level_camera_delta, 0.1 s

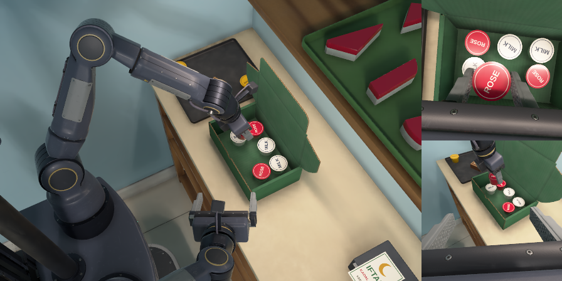R -18 909 401, 11 50 86, 99 -10 -6, 110. L 33 1069 691, 31 93 17, 47 0 -88, 52. Base. Camera 1194, -5 85 52, 100 6 0

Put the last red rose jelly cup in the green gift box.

R500500500500500500500 L520533474500503500498 B500500500
